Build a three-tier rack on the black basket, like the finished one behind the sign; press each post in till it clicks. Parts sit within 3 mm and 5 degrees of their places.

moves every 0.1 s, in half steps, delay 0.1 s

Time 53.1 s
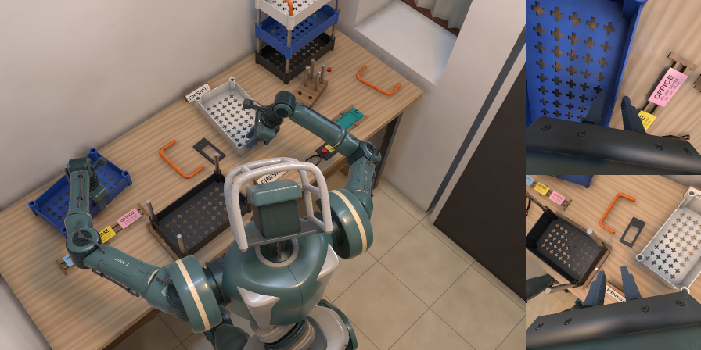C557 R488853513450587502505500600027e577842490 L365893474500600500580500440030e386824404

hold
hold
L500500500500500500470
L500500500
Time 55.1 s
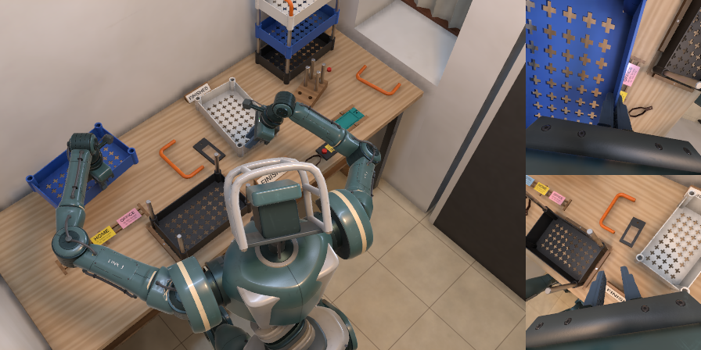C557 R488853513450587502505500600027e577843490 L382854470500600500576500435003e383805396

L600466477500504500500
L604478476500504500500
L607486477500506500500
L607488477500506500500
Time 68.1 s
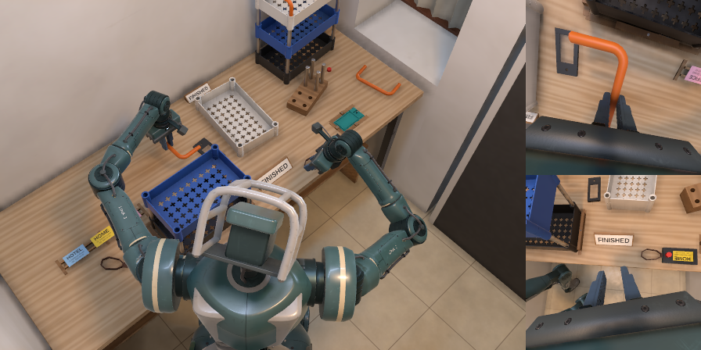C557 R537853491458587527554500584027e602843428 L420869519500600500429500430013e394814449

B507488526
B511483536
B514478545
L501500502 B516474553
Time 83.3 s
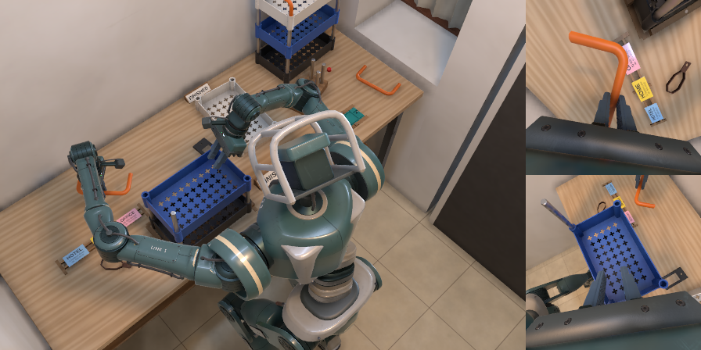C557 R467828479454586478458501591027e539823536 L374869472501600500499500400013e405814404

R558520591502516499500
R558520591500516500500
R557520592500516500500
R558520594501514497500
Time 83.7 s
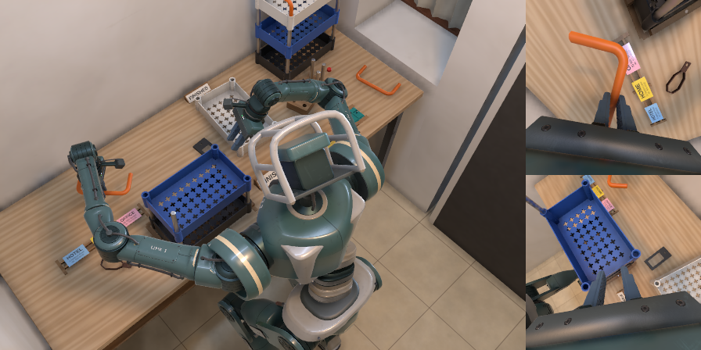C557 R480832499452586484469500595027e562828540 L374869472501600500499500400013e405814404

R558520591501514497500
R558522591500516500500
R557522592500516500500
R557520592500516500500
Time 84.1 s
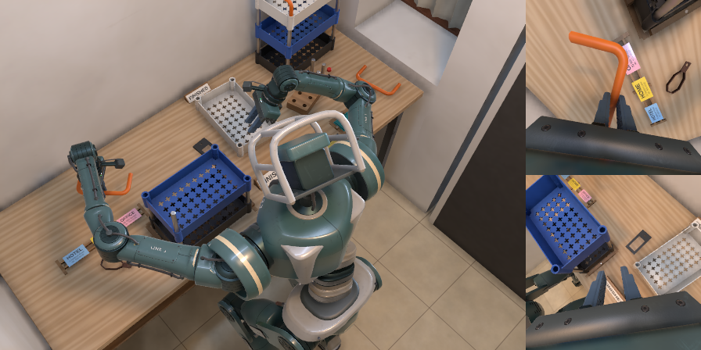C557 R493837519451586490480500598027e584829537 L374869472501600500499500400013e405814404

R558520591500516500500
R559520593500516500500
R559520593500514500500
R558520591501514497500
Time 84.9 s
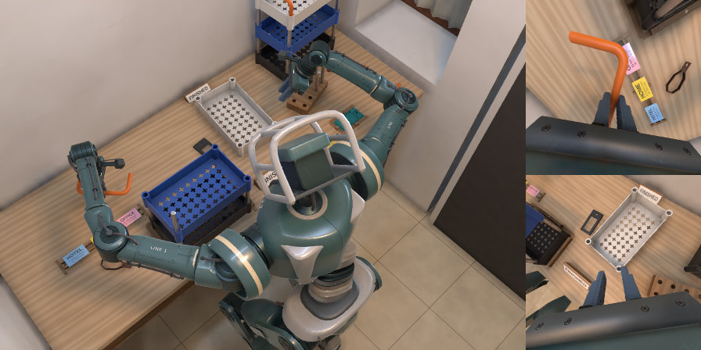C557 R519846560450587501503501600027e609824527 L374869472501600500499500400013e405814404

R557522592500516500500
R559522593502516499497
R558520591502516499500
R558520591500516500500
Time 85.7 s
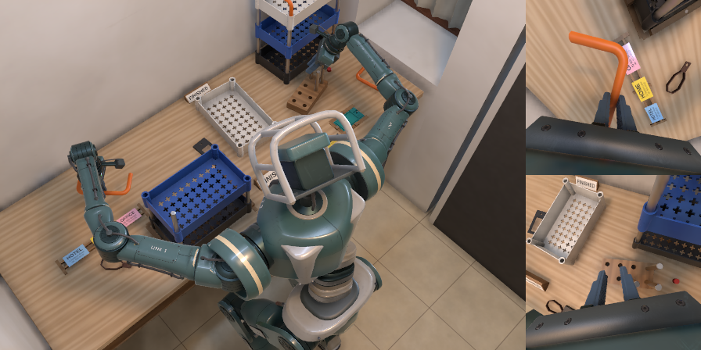C557 R544855599451586513526501597024e605826529 L374869472500600500499500400013e405814404

R516532528e493504504
R504518509
R500508500
hold
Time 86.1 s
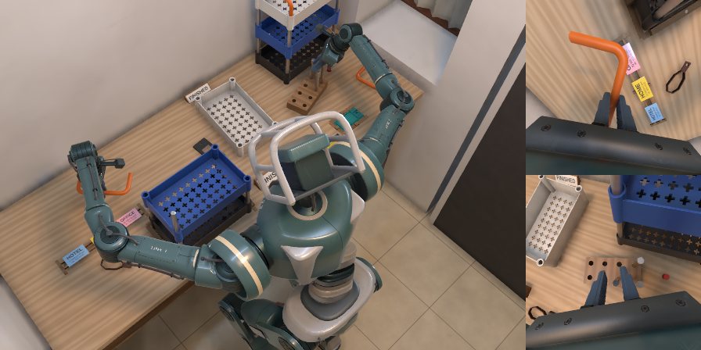C557 R547862604452587515530500595024e605827529 L374869472501600500499500400013e405814404

R500500500
hold
R500504500
R498522501
R498540501
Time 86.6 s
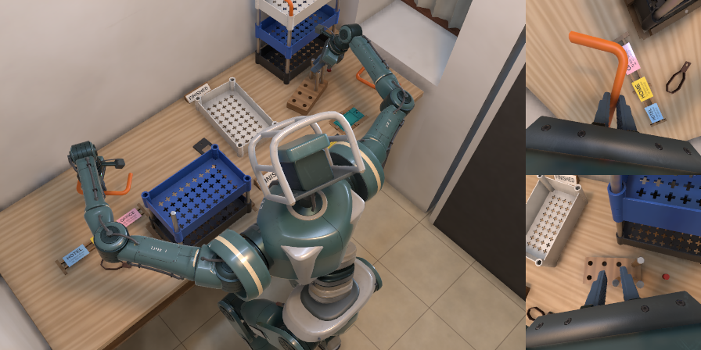C557 R547862604452587515530500595024e605828529 L374869472501600500499500400013e405814404

R499554498
R499556498
R500550500
R500542500
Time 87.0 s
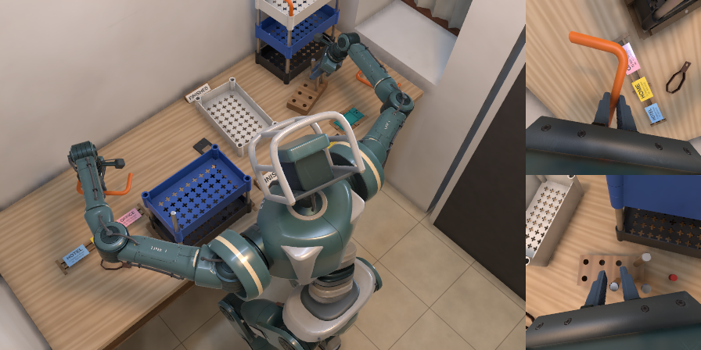C557 R547874604452587515530500595024e605831528 L374869472501600500499500400013e405814404

R500524500
hold
hold
R500500500500500500476
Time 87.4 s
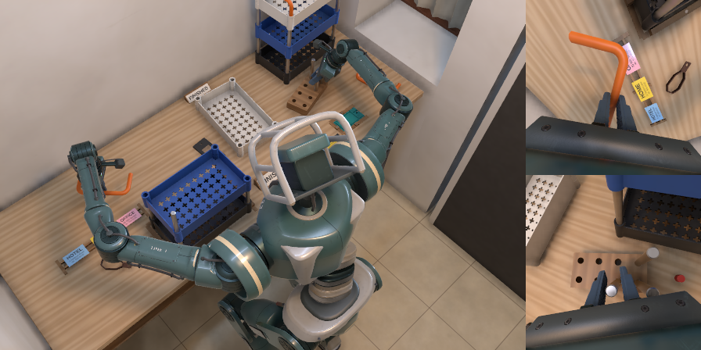C557 R547878604452587515530500595024e605831528 L374869472501600500499500400013e405814404

hold
hold
hold
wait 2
R500470500
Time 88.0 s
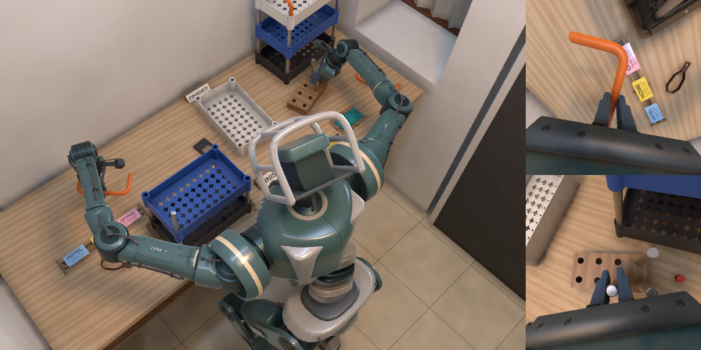C557 R547878604452587515530500595013e605831528 L374869472501600500499500400013e405814404

R496440498
R480430484500494500500
R460436469500488500500
R437450453500486500500
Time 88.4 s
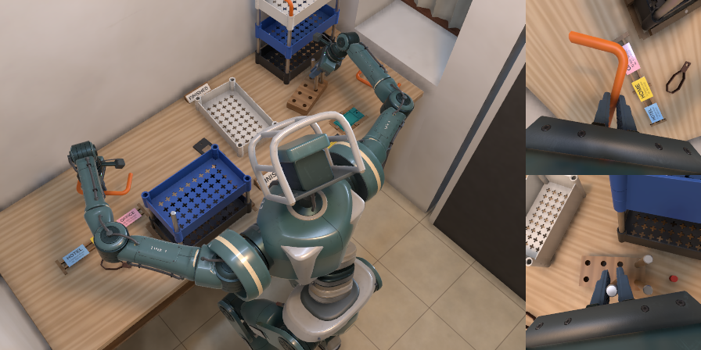C557 R544867602452587514527500596013e605829529 L374869472501600500499500400013e405814404

R420464441498486501500
R413472435498484501500
R413474435500484500500
R413474435500484500500e471504514
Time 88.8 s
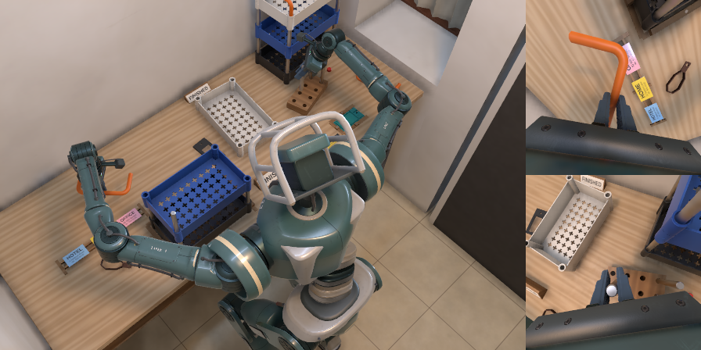C557 R527859589451587508516500599013e601830531 L374869472501600500499500400013e405814404

R413476435500484500500
R413476435500484500500
R413476435500484500500
R413476435498484501500
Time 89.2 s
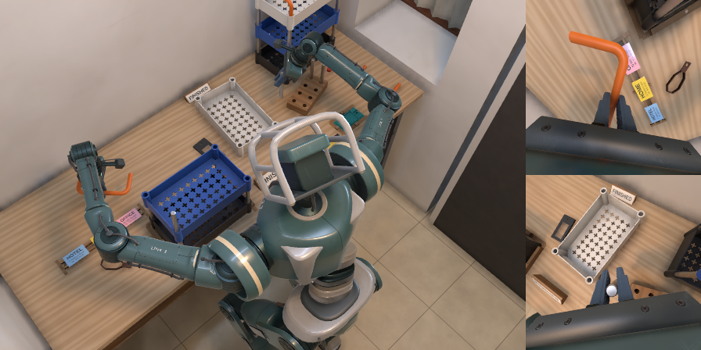C557 R510854577450587503506500600013e594831533 L374869472500600500499500400013e405814404

R414474432498484501500
R417474430500484500500
R419476429501484502500
R421476428501484502500e433494511
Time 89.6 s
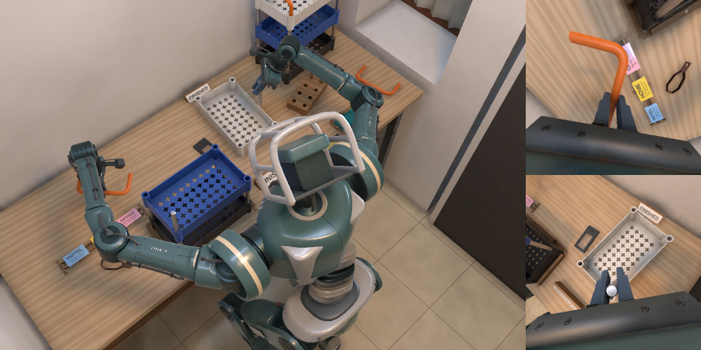C557 R489848560451587496492500600013e577833538 L374869472500600500499500400013e405814404

R422474427500484500500e429490509
R424474426500484500500e427492506
R423476424500484500500e423494501
R426474422498484501500e421488497
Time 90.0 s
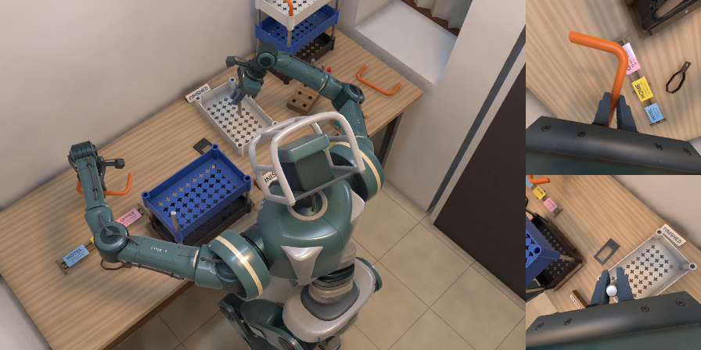C557 R472843544451587490480500598013e561831539 L374869472501600500499500400013e405814404

R430476420500484500500
R431476418501484502500
R430474417500484500500
R432474416498486501500
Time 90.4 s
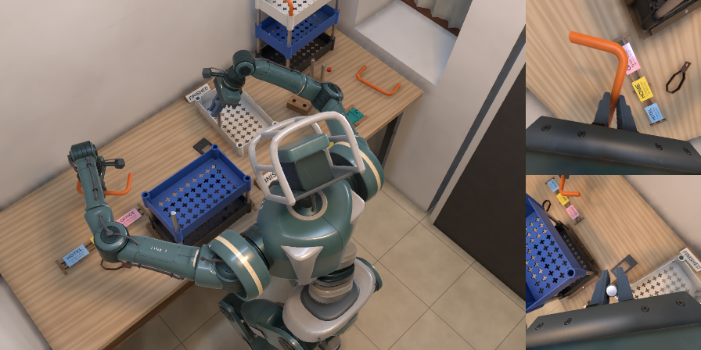C557 R456837526453587484468500595013e544827537 L374869472500600500499500400013e405814404

R435476413500486500500
R440476413501484502500
R440474413501484502500
R440476410498484501500
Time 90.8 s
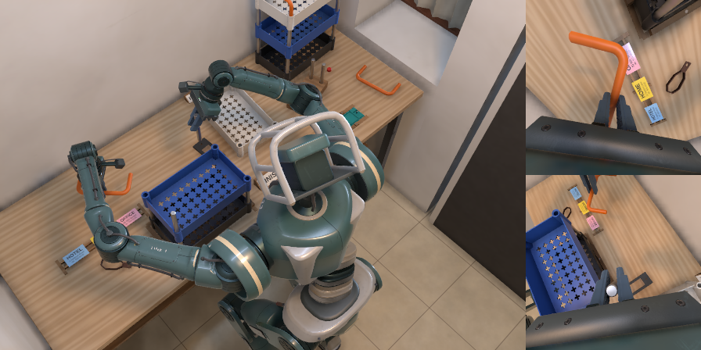C557 R442832507455587479457500590013e527823530 L374869472501600500499500400013e405814404

R442476409500484500500
R443476411500484500500
R443474411500484500500e436464447
R442476409498484501500e438462440 Le500500500
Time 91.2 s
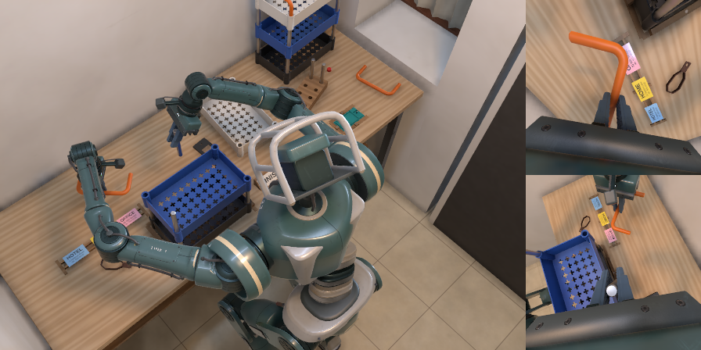C557 R429827488458587473447500585013e512816519 L374869472501600500499500400013e405814404

R442476409499486503500
R440478410501486502500
R444484412501484502500
R455502429500486500500
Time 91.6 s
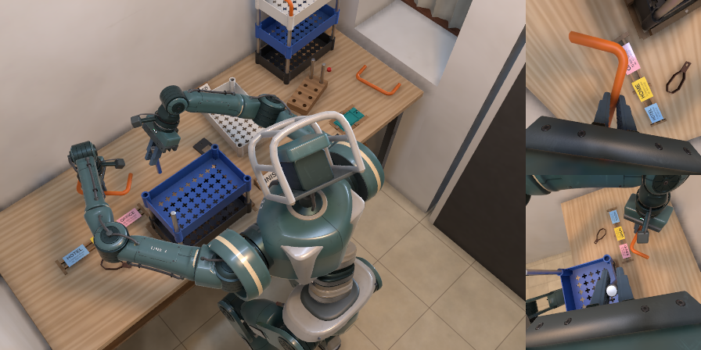C557 R416822468461587469437500578013e499809502 L374869472501600500499500400013e405814404

R468516452500490500500
R483520475
R494516492
hold
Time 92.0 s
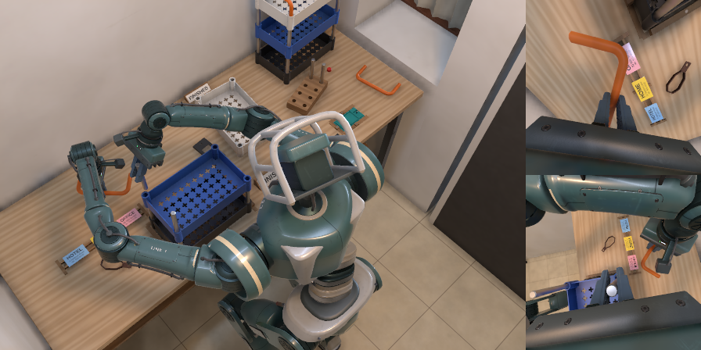C557 R410825458464587466432500574013e495809496 L374869472501600500499500400013e405814404

R501502502
hold
hold
R497512495
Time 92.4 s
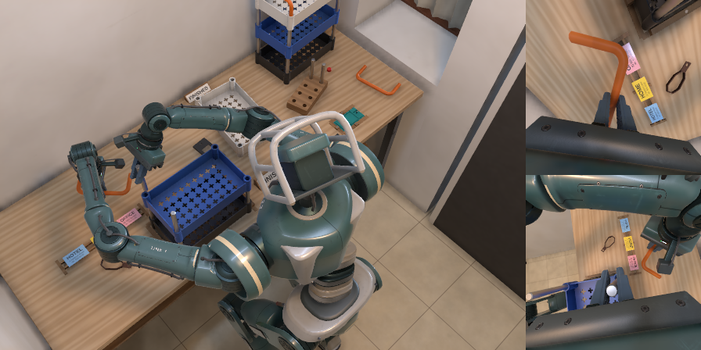C557 R410825459463587466433500574013e495809496 L374869472501600500499500400013e405814404

R493524493
R494530494
R498530497
R499532498
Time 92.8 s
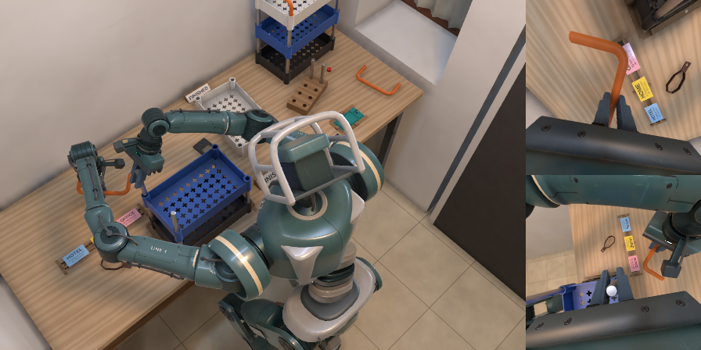C557 R409831457463587466433500574013e495813496 L374869472501600500499500400013e405814404

R500532500
R500532500
R500532500
R498528501500500500500
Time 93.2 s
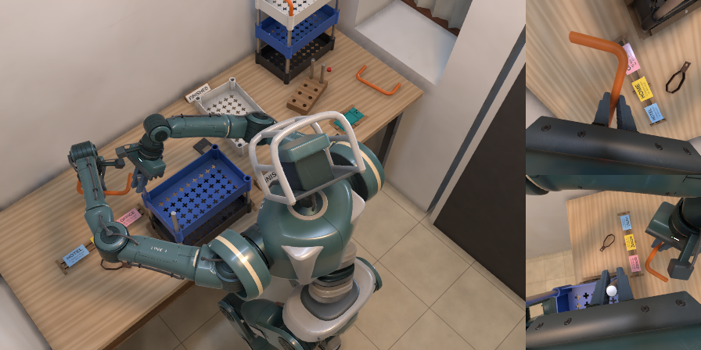C557 R409837457463587466433500574013e496817497 L374869472500600500499500400013e405814404

hold
hold
R498508501
R498502501499500498514
R498500501
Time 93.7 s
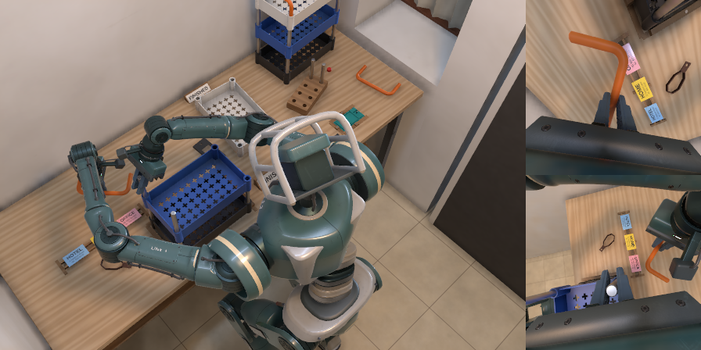C557 R409837457463586466433500574015e496817497 L374869472501600500499500400013e405814404

hold
hold
R500494500
R500468500
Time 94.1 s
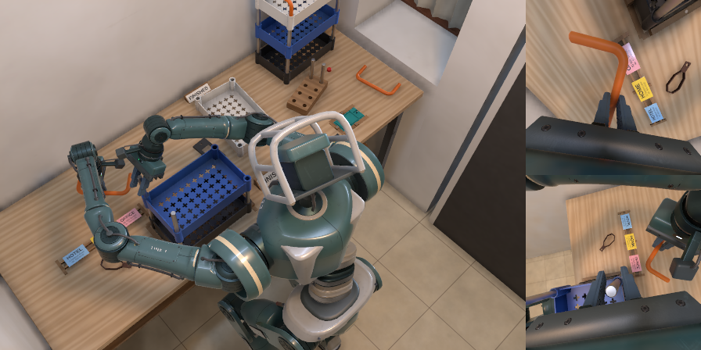C557 R409837457463586466433501574027e496817497 L374869472501600500499500400013e405814404

R500440500
R502424503500502500500e501446490
R509426511500506500500
R530448538502510499500
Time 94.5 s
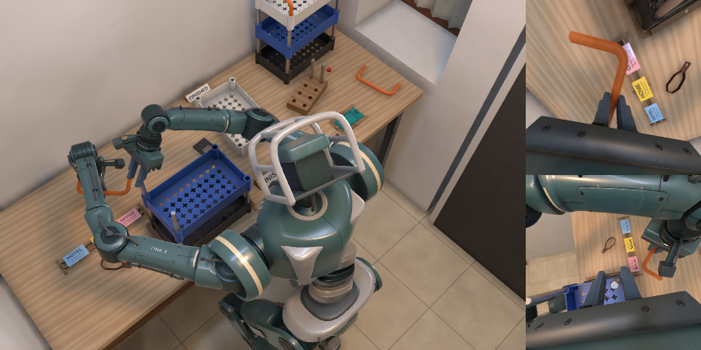C557 R409824458463586466433500575027e495809495 L374869472501600500499500400013e405815404

R550478565500514500500
R563502580500518500500
R568516584500520500500
R569522586500520500500e568536584
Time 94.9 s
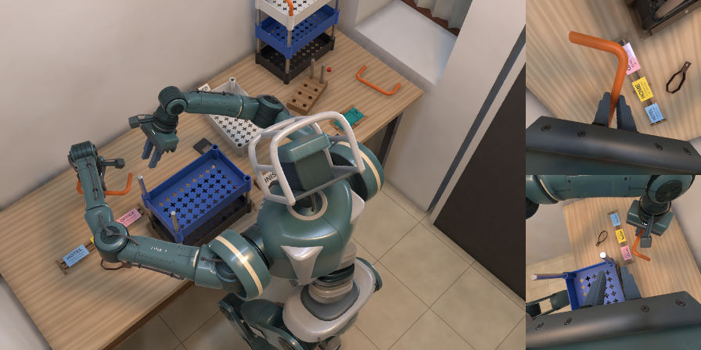C557 R422820474458587472444500583027e505812512 L374869472501600500499500400013e405815404

R569522586500518500500e573532577
R569522586499518498500
R569520586499520498500
R569522586499520498500
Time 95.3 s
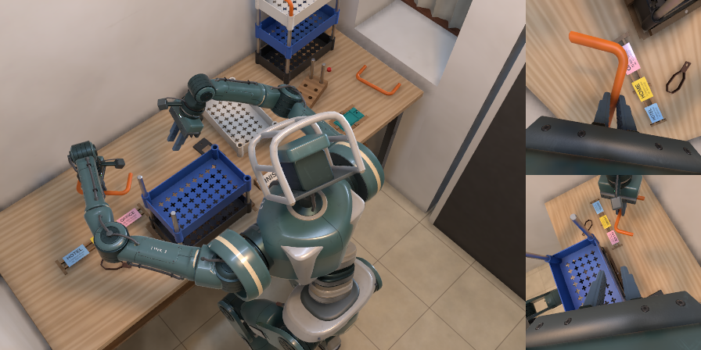C557 R438825493455586478457500590027e521818527 L374869472501600500499500400013e405815404

R569522586500518500500
R568520584500518500500
R568520584499520498500
R569520586501520497500
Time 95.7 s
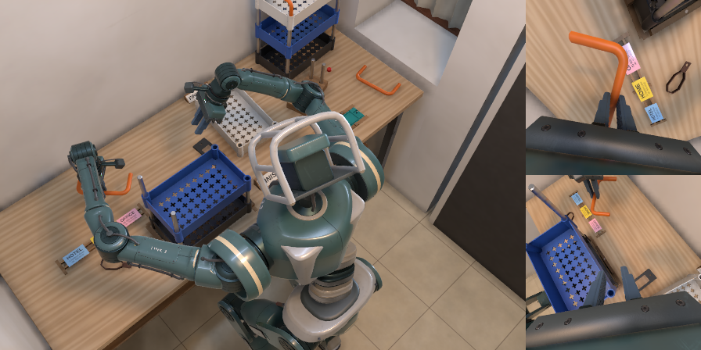C557 R453829511452586485471500596027e539825535 L374869472501600500499500400013e405815404

R569522586502518499500
R569520586500518500500
R569520586499518498500e585506513
R568520584499520498500
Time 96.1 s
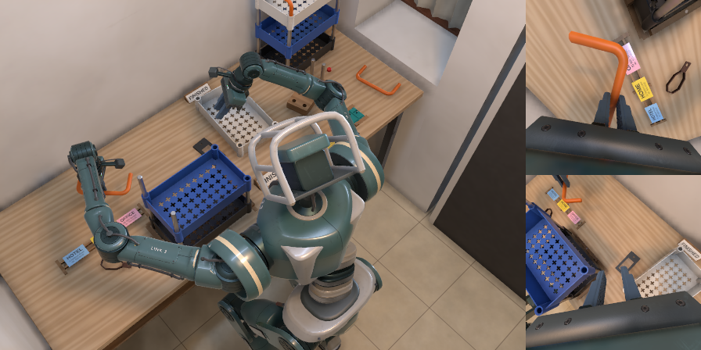C557 R468834530450586492484500599027e558828539 L374869472501600500499500400013e405815404

R570520583500520500500
R571520585500518500500
R569520586500518500500
R569520586500520500500
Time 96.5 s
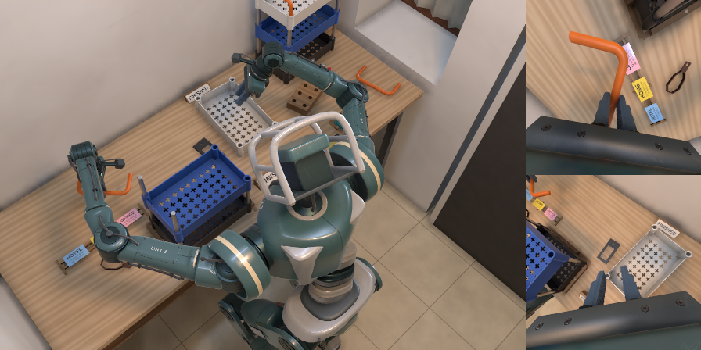C557 R484838549450586499499501600027e575830539 L374869472501600500499500400013e405815404

R569522586502520499500
R569522586502520499500
R569520586500520500500
R571520585500520500500
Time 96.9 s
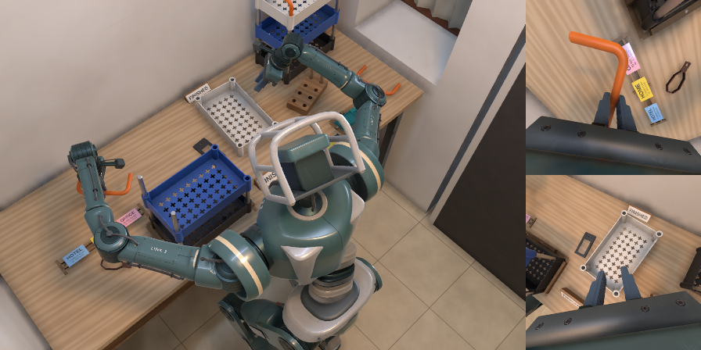C557 R499843568450586507514500599027e587830536 L374869472501600500499500400013e405815404

R571520585500518500500
R569520586500518500500
R569520586500520500500
R571520585501520497500e518488495
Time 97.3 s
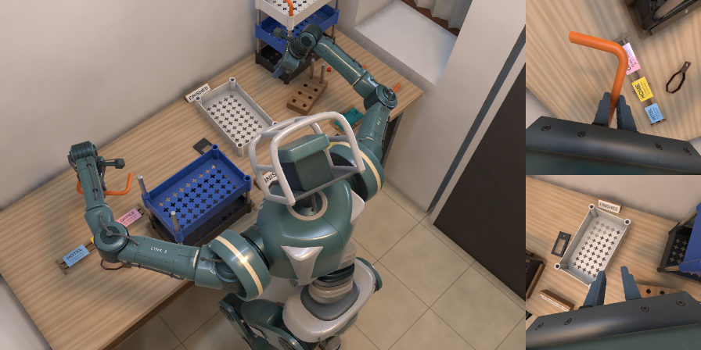C557 R515847587451586513528501596027e594829534 L374869472501600500499500400013e405815404

R571520585501520497497
R571520585500520500497
R570522583500520500500
R568522584502520499500
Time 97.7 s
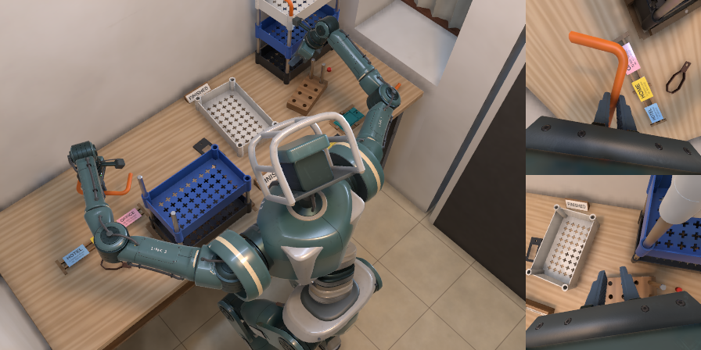C557 R529851603454587519540501592024e595828534 L374869472501600500499500400013e405815404

R566524581502518499500
R554536567502516499500
R540544550502514499500
R521534527500510500500
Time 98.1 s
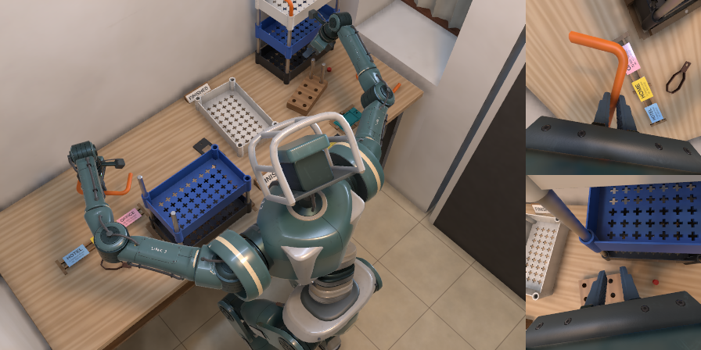C557 R543859620457587526552501585024e589828536 L374869472500600500499500400013e405815404

R506518508
R498508501
hold
hold
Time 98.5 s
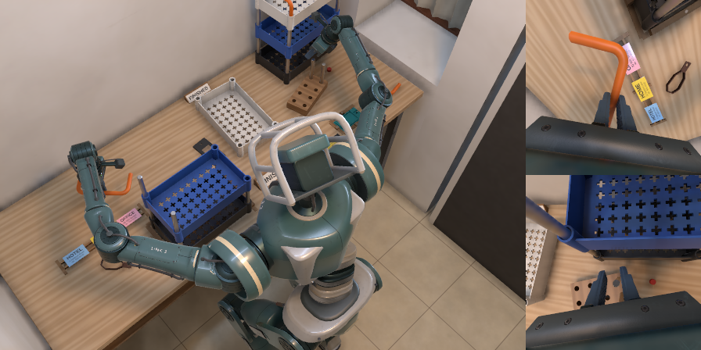C557 R544862621458587527554501584024e589829536 L374869472501600500499500400013e405815404

hold
R502520499
R503542498
R503556498
R502556499
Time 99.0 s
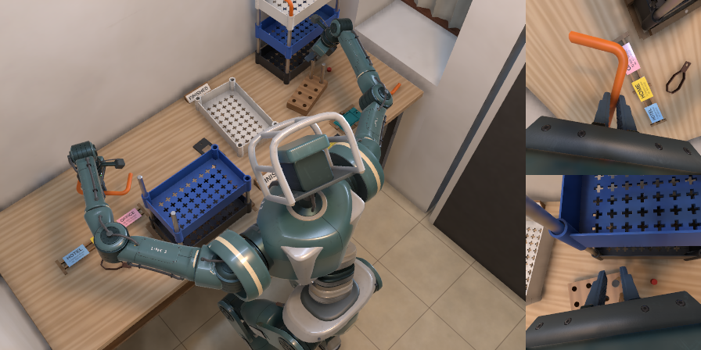C557 R544868621458587527554500584024e590832535 L374869472501600500499500400013e405815404

R500550500
R500542500
R499526498
hold
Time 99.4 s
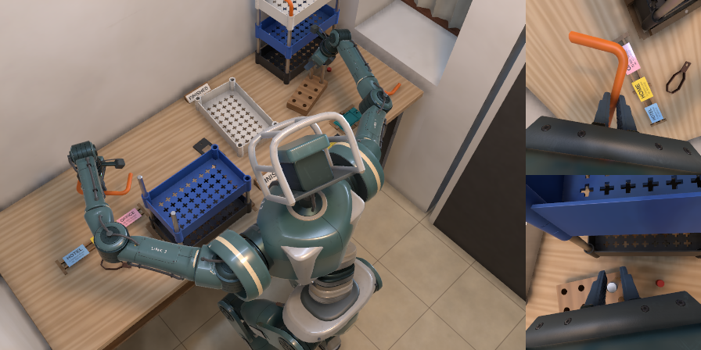C557 R544878621458587527554500584024e590835534 L374869472501600500499500400013e405815404

hold
R502500499500500500476
hold
hold
